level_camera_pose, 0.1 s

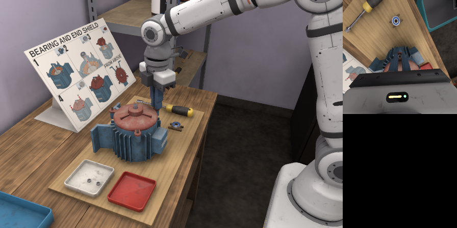R -22 449 691, 1 100 0, 65 -1 -76, 9. Camera 602, 3 57 82, 100 -5 0
R495612423501600500565499424009

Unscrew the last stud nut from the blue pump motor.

R495612423501600500569499428000
